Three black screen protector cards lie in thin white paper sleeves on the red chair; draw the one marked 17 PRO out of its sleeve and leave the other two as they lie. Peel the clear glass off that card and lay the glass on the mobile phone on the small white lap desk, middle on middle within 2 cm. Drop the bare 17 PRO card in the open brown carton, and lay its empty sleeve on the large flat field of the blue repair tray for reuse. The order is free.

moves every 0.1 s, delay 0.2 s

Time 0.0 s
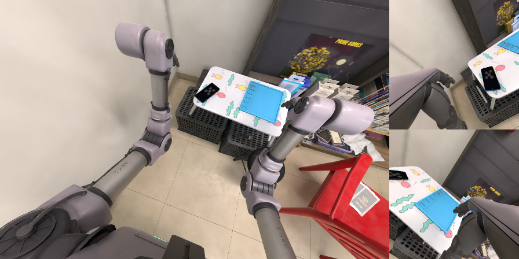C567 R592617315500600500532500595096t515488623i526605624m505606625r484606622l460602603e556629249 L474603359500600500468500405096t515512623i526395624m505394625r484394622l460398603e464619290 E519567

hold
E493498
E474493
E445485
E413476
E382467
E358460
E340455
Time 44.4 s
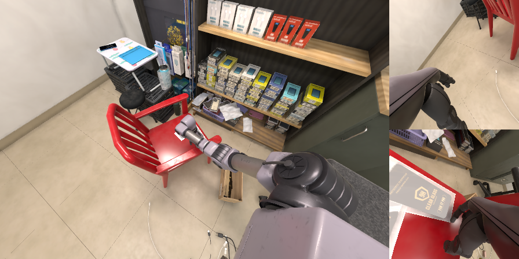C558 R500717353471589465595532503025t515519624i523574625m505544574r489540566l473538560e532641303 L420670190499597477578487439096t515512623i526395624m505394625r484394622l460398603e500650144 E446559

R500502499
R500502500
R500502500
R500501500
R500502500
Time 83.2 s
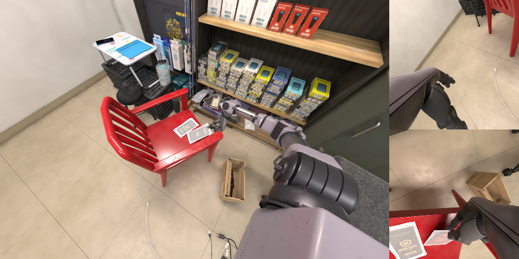C558 R526693373410542488543583465000t514539625i521552626m505543572r489540563l473538558e596619321 L420670190499597477578487439096t515512623i526395624m505394625r484394622l460398603e500650144 E446559

Re495500498 L500494500e500494500
Re493499497 L500491500e500490500
Re491498496 L500489500e500487500
Re489497496 L500485500e500485500
R500501500e487496496 L500483500e500483500
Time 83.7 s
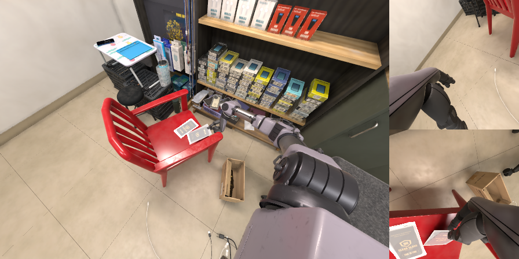C558 R526696373410541487543583465000t514539625i521552626m505543572r489540563l473538558e594622320 L420670190499597477578487439096t515512623i526395624m505394625r484394622l460398603e500650144 E446559

Re485494496 L500481500e500480500
Re483492496 L499480500e500478500
Re481490497 L500478500e500477500
Re480490498 L500478500e500478500
Re479488499 L500477500e500478500
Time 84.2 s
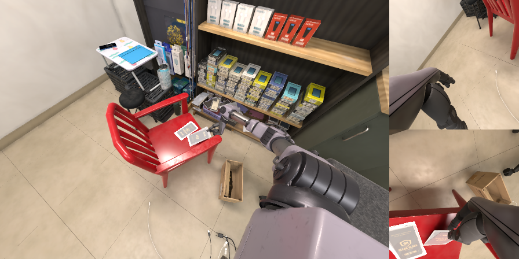C558 R526708373410541487543583465000t514539625i521552626m505543572r489540563l473538558e586630318 L420670190499597477578487439096t515512623i526395624m505394625r484394622l460398603e500652144 E446559

Re478487500 L500478500e500478500
Re476485501 L500478500e500478500
Re474484503 L500480500e500478500
Re474483504 L500481500e500480499
Re475483506 L500483500e500483499
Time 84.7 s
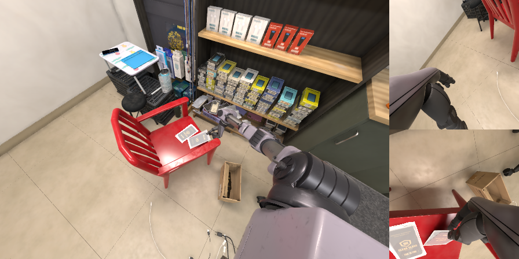C558 R526719373410541487543583465000t514539625i521552626m505543572r489540563l473538558e574634318 L420670190499597477578487439096t515512623i526395624m505394625r484394622l460398603e500652144 E446559

R500499500e475483508 L500485500e500485500
Re474483509 L500488500e500488500
Re474484511 L500491500e500491500
Re475485512 L500494500e499495500
Re483489509
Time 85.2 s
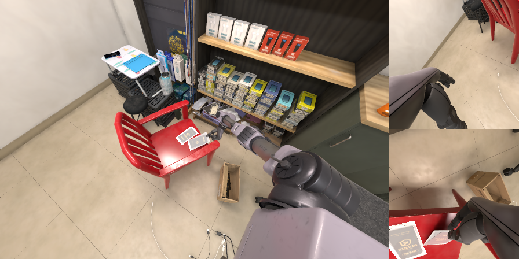C558 R526725373410541487543583465000t514539625i521552626m505543572r489540563l473538558e561631322 L420670190499597477578487439096t515512623i526395624m505394625r484394622l460398603e500650144 E446559

hold
hold
hold
R499496503501500496500e521512488
R496491502501499494500e537518479
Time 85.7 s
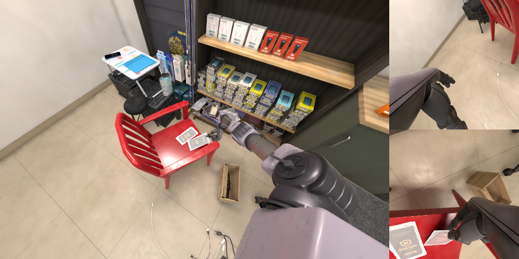C558 R526726373410541488543583465000t514539625i521552626m505543572r489540563l473538558e556629325 L420670190499597477578487439096t515512623i526395624m505394625r484394622l460398603e500650144 E446559

R496488499501499493500
R494487498502499492500
R489483499504499489500
R485480499505499487500
R484480497504499487500
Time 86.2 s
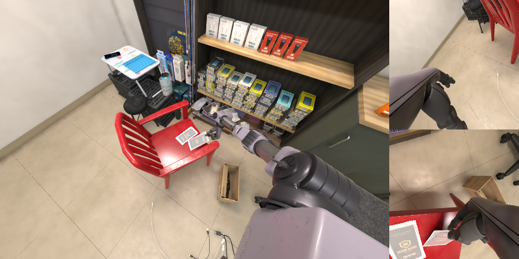C558 R523720373417555488556577469000t514539625i521551626m505543572r489540563l473538558e571635316 L420670190499597477578487439096t515512623i526395624m505394625r484394622l460398603e500650144 E446559

R484482496504498487500
R483482496505498487500
R482483496505499487500
R481484495505499487500
R480484495505499486500
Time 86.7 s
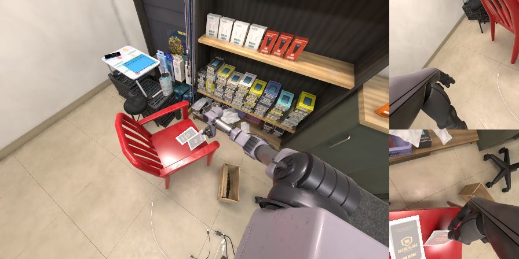C558 R516711372433574492573564476000t514539625i521552626m505543572r489540563l473538558e569639311 L420670190499597477578487439096t515512623i526395624m505394625r484394622l460398603e500650144 E446559

R480486494505499486500
R479487494505498486500
R479488493505498486500
R478489493505499486500
R478491492505499486500
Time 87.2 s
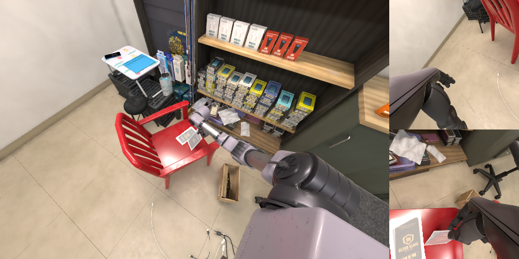C558 R506704369455589499588544484000t513539625i521552626m505543572r489540563l473538558e553643306 L420670190499597477578487439096t515512623i526395624m505394625r484394622l460398603e500650144 E446559

R482494493504499489500
R490497496
R498500499501500498500
hold
hold
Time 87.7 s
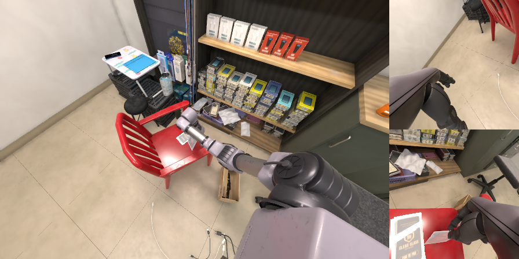C558 R501702367467594503593533486000t513539625i521552626m505543572r489540563l473538558e540644302 L420670190499597477578487439096t515512623i526395624m505394625r484394622l460398603e500650144 E446559

R499500500
hold
hold
hold
hold
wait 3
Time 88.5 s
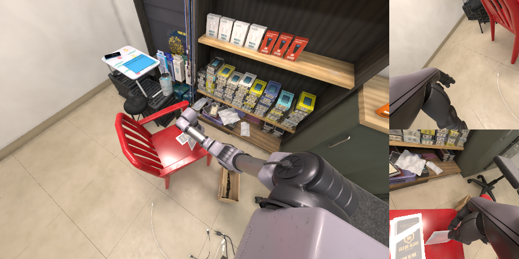C558 R501702367467594503593534486000t513540625i521552626m505543572r489540563l473538558e540644302 L420670190499597477578487439096t515512623i526395624m505394625r484394622l460398603e500650144 E446559

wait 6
R500498500
R500496500
R500494500
R500493500
R499493500
R499493500
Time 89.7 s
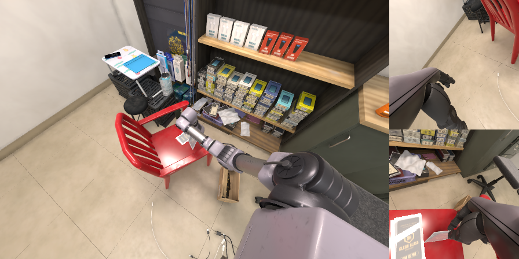C558 R501700367466594503593534487000t513540625i521552626m505543572r489540563l473538558e540644302 L420670190499597477578487439096t515512623i526395624m505394625r484394622l460398603e500650144 E446559

R499493500
R499493500
R499493500
R499494500
R500496500
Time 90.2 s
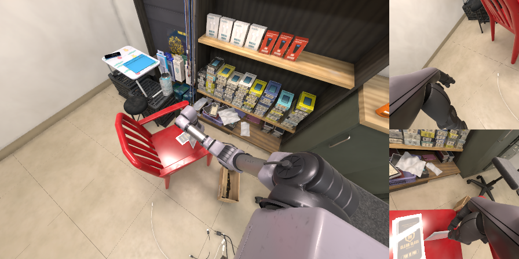C558 R500697367467594503593534486000t513540625i521552626m505543572r489540563l473538558e540644302 L420670190499597477578487439096t515512623i526395624m505394625r484394622l460398603e500650144 E446559

hold
hold
hold
hold
hold
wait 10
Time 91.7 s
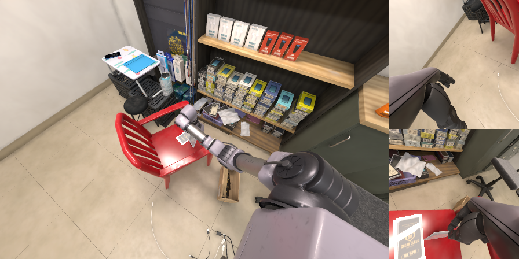C558 R500695367467594503593534486000t513540625i521552626m505543572r489540563l473538558e540644302 L420670190499597477578487439096t515512623i526395624m505394625r484394622l460398603e500650144 E446559

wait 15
R503499501500503501500
R506498503499505502500
R509498504
R509498504500500501500
R509498504500499501500
R508498503499499502500
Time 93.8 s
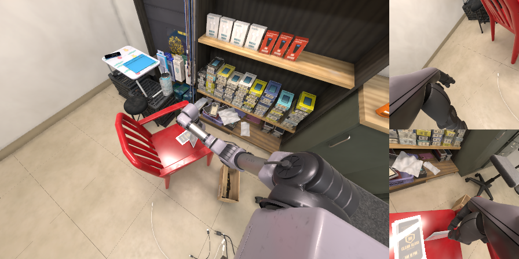C558 R502695368465594504592535482000t513540625i521552626m505543572r489540563l473538558e544643304 L420670190499597477578487439096t515512623i526395624m505394625r484394622l460398603e500650144 E446559

R505499502
hold
R500500500
hold
hold
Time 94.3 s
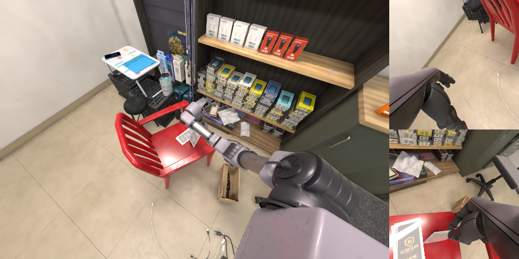C558 R505694369463593503591537483000t513540625i521552626m505543572r489540563l473538558e547643305 L420670190499597477578487439096t515512623i526395624m505394625r484394622l460398603e500650144 E446559

hold
R500497500e499497500 L500497500e500497501
R500489500e499489500 L500489500e500489501
R499481500e499481500 L500481500e500481501
R500478500e500478500 L500478501e500478500
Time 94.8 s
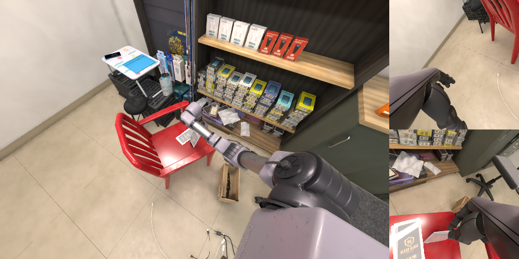C558 R505694369463593502592537483000t513540625i521552626m505543572r489540563l473538558e547643305 L420670190499597477578487439096t515512623i526395624m505394625r484394622l460398603e500650144 E446559

R500479500e499478500 L500480500e501478500
R500487500e499485500 L500487500e501485500
hold
hold
hold
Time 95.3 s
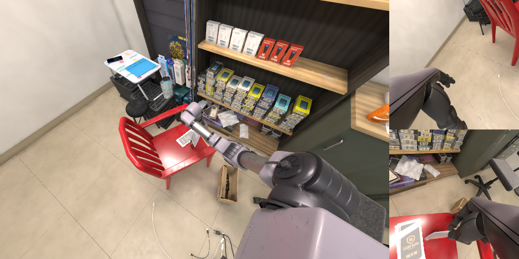C558 R505694369463593502591537483000t513540625i521552626m505543572r489540563l473538558e547643305 L420670190499597477578487439096t515512623i526395624m505394625r484394622l460398603e501650144 E446559

hold
hold
hold
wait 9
R505499502500500501500
R510498504500500503500
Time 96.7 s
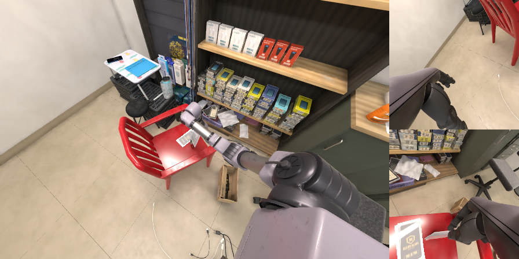C558 R505694369463593503591537483000t513540625i521552626m505543572r489540563l473538558e547643305 L420670190499597477578487439096t515512623i526395624m505394625r484394622l460398603e500650144 E446559

R513497505499500504500
R514497505499500503500
R513497504499500503500
R514498505499500503500
R514498505499500504500
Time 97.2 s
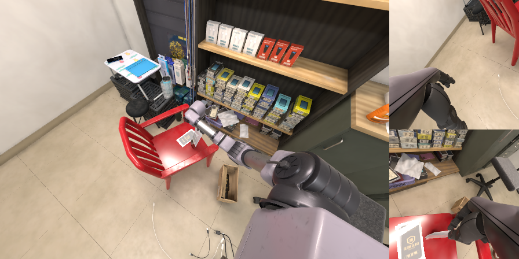C558 R510693371459591502590541483000t513540625i521552626m505543572r489540563l473538558e556642308 L420670190499597477578487439096t515512623i526395624m505394625r484394622l460398603e501650144 E446559

R513498505498500504500
R513498504498500503500
R513499505499500503500
R513499505499500504500
R514499505499500504500
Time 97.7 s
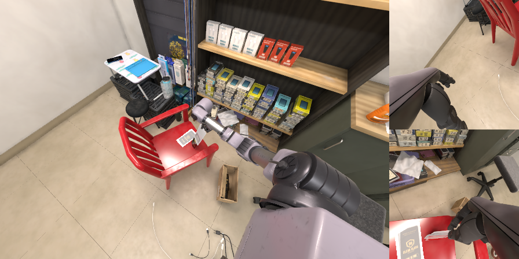C558 R516692373454589500587545481000t513540625i521552626m505543572r489540563l473538558e566640311 L420670190499597477578487439096t515512623i526395624m505394625r484394622l460398603e500650144 E446559

R514499505499500503500
R513500504499500503500
R508500503
hold
hold
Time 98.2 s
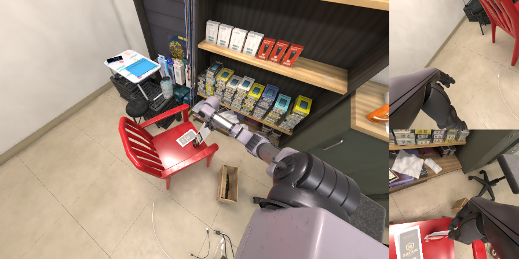C558 R523692375449586498584550481000t513540625i521552626m505543572r489540563l473538558e575636314 L420670190499597477578487439096t515512623i526395624m505394625r484394622l460398603e500650144 E446559

hold
hold
hold
hold
hold
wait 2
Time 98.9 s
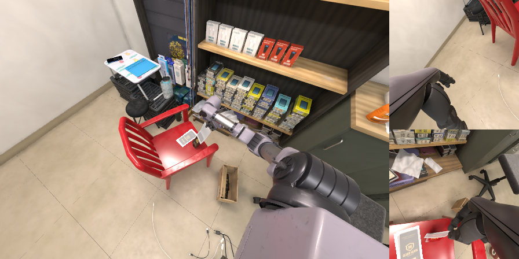C558 R523692375448586498584550481000t513540625i521552626m505543572r489540563l473538558e575636315 L420670190499597477578487439096t515512623i526395624m505394625r484394622l460398603e500650144 E446559

hold
hold
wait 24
R502498500499500501500
R505497500
R507496501499501501500
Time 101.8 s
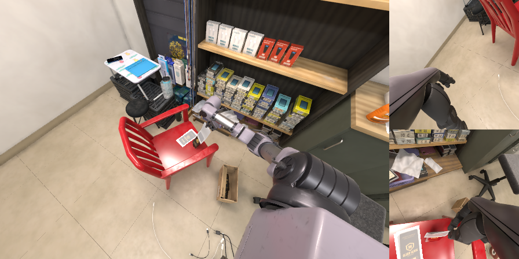C558 R523692375448586498584550481000t513540625i521552626m505543572r489540563l473538558e575635315 L420670190499597477578487439096t515512623i526395624m505394625r484394622l460398603e500650144 E446559

R507496501500501502500
R506497500
R508498500499501502500
R510502501498501503500
R512504502498501505500
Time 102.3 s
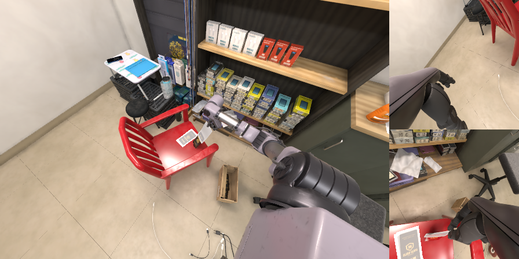C558 R526690375446584498583552479000t513540625i521552626m505543572r489540563l473538558e582632316 L420670190499597477578487439096t515512623i526395624m505394625r484394622l460398603e500650144 E446559

R513506502498501505500
R513506502498502505500
R513507502498502505500
R512507501499502506500
R513508501499501506500
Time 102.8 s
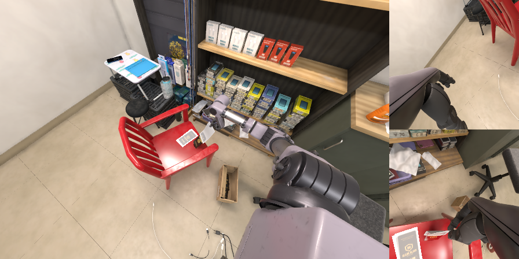C558 R531692376439580497578558475000t513540625i521552626m505543572r489540563l473538558e590626318 L420670190499597477578487439096t515512623i526395624m505394625r484394622l460398603e500650144 E446559

R513509500499501505500
R512509500498502505500
R511509500498502505500
R511509500499502505500
R512509500499502505500
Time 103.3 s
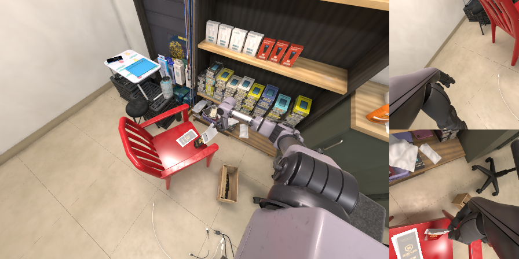C558 R537696377432573497571564471000t513540625i521552626m505543572r489540563l473538558e597621319 L420670190499597477578487439096t515512623i526395624m505394625r484394622l460398603e500650144 E446559

R512509499499502505500 L500500500
R511509499499502505500
R510509499499502504500
R509509499499502504500
R509509499499502504500
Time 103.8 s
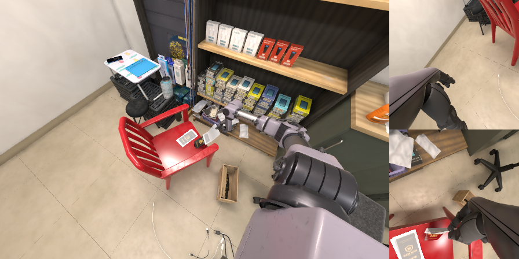C558 R543701376426567498564570468000t513540625i521552626m505543572r489540563l473538558e601618318 L420670190499597477578487439096t515512623i526395624m505394625r484394622l460398603e500650144 E446559

R509509499499501504500
R509509499499501503500
R507508499499501503500
R505505499500501502500
hold
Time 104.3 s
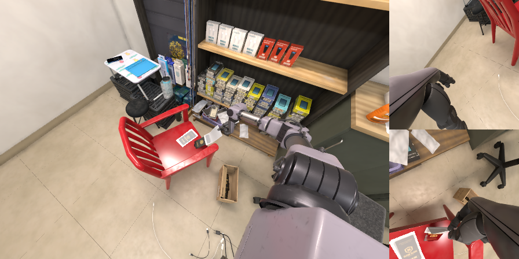C558 R547705376422562499558573465000t513540625i521552626m505543572r489540563l473538558e601619318 L420670190499597477578487439096t515512623i526395624m505394625r484394622l460398603e500650144 E446559

hold
R500500500
hold
hold
hold
hold
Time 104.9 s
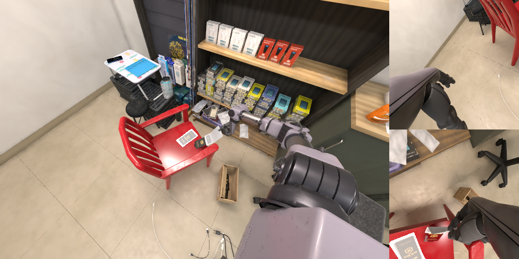C558 R548706376421561499557574464000t513540625i521552626m505543572r489540563l473538558e602618318 L420670190499597477578487439096t515512623i526395624m505394625r484394622l460398603e500650144 E446559

hold
hold
hold
hold
hold
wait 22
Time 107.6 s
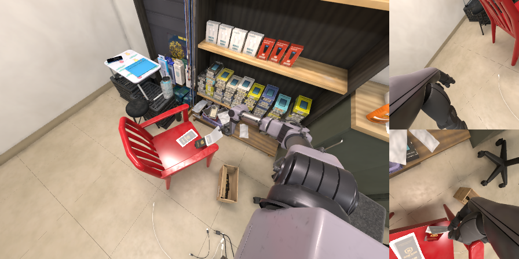C558 R548706376421561499557574464000t513540625i521552626m505543572r489540563l473538558e602618318 L420670190499597477578487439096t515512623i526395624m505394625r484394622l460398603e500650144 E446559

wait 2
R500503500 L482503514499505500500
R501506500 L465505529498510501500
R499507501499500501500 L455503539498513502500
R497505504 L455500542499514502500
R500506501 L457497542499515502500
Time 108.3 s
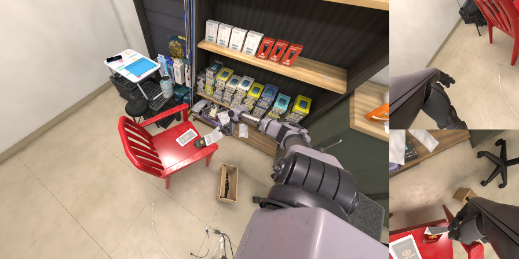C558 R549708376421561499557574464000t513540625i521552626m505543572r489540563l473538558e600620317 L409671199495597475571486431096t515512623i526395624m505394625r484394622l460398603e490654157 E446559

R503507499500501500500 L461494539499514502500
R503508499 L463490540500514502500
R502507500500500501500 L464486542500515502500
R500507501500500501500 L464480545501515503500
R498506503 L466477545501515503500
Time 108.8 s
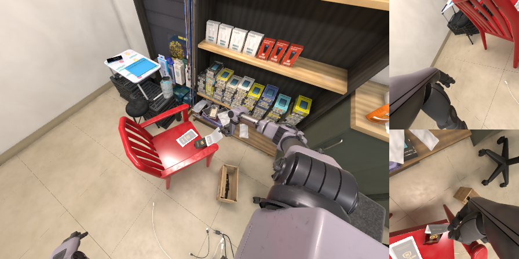C558 R550712375420560499556574463000t513540625i521552626m505543572r489540563l473538558e598623317 L389668220487596476551486415096t515512623i526395624m505394625r484394622l460398603e469652179 E446559

R501506501 L470475542501515504500
R503507498 L473474541500516504500
R503507499 L476472540500516504500
R500507501500500501500 L475466542501516505500
R500506502 L478464541501515505500
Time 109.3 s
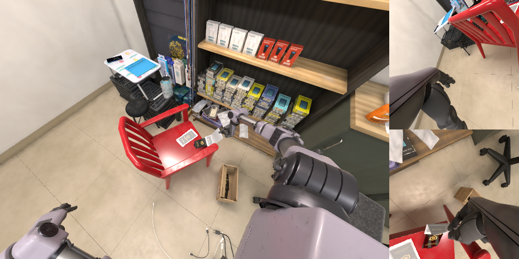C558 R550715375420560499556575463000t513540625i521552626m505543572r489540563l473538558e595625316 L373655242476595482527488404096t515512623i526395624m505394625r484394622l460398603e453641198 E446559

R502507500500501501500 L482464539500515505500
R503507499 L485463537500516505500
R502507500 L486460537501516506500
R501506501 L488457537501516506500
R501507500500500501500 L490456536500516507500
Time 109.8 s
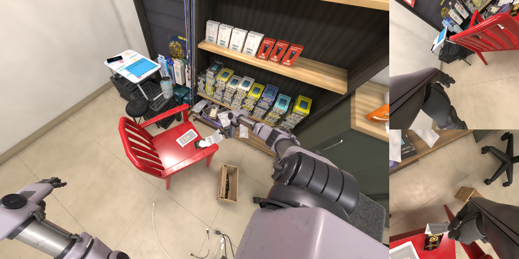C558 R551719376419558500554575463000t513540625i521552626m505543572r489540563l473538558e592627315 L362634264462592492498490400096t515512623i526395624m505394625r484394622l460398603e441625213 E446559

R502507500 L493456534500516507500
R502507500 L496455533500515507500
R501506500 L498453531500515507500
R501507500 L500452530500516508500
R502507500 L502451529500516508500
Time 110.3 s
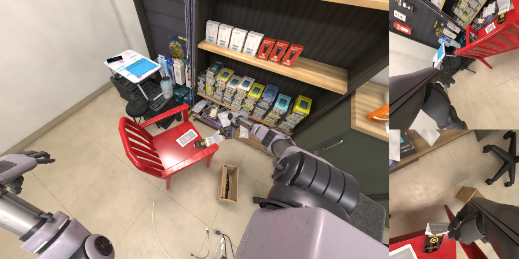C558 R551722376418557500554576463000t513540625i521552626m505543572r489540563l473538558e589629316 L359610282450587503472487405096t515512623i526395624m505394625r484394622l460398603e435605225 E446559

R502506500500501501500 L503454527500515508500
R501504500 L502470517500510505500
R500502500500500500500 L501488507
hold
hold
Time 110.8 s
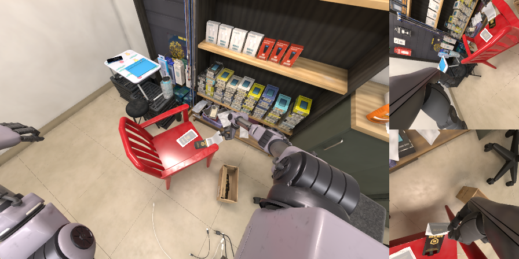C558 R552724376418557500553576463000t513540625i521552626m505543572r489540563l473538558e586630316 L359595291444582512457484411096t515512623i526395624m505394625r484394622l460398603e432589230 E446559

hold
R500499501
L500502500
Re506502500 L500505499e500505500
Re511503499 L500508500e500508500
R501499500e515505499 L500511500e500511500
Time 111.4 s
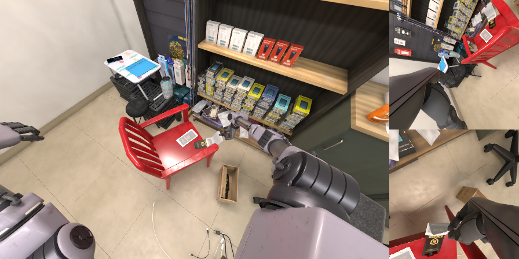C558 R552724376418557500553576463000t513540625i521552626m505543572r489540563l473538558e587630316 L360595291444582512457484411096t515512623i526395624m505394625r484394622l460398603e433590230 E446559

Re517504500 L500512500e500513500
Re518505501 L500515500e500516500
Re519505501 L500517500e500518500
Re520504503 L501521500e500520500
Re519502504 L501520500e500521500
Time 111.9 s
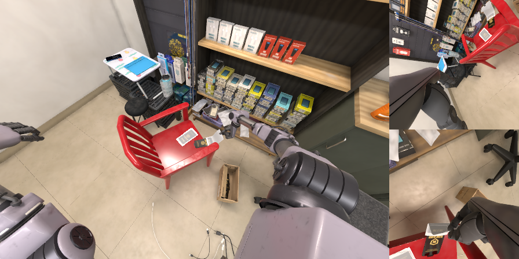C558 R552717376418557500553576463000t513540625i521552626m505543572r489540563l473538558e595626316 L359595291444582512457484411096t515512623i526395624m505394625r484394622l460398603e433591230 E446558

Re518501505 L500522500e500522500
Re517500506 L500522500e500522500
Re516498507 L500522500e500522500
Re514497508 L500522500e500522500
Re512495509 L500521500e500521500
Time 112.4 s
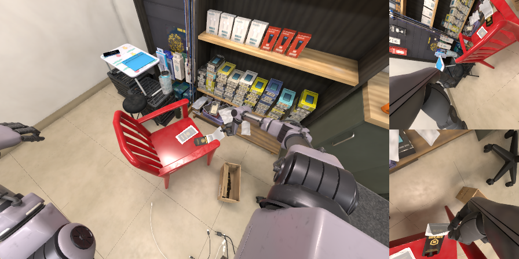C558 R552706376418557500553576463000t513540625i521552626m505543572r489540563l473538558e604616319 L360595291444582512457484411096t515512623i526395624m505394625r484394622l460398603e433591230 E446559

R500500500e510493510 L500520500e500521500
Re509491511 L500518500e500519500
Re506491511 L500517500e500517500
R500500500e503491510 L500514500e500514500
Re501492508 L500512500e500512500
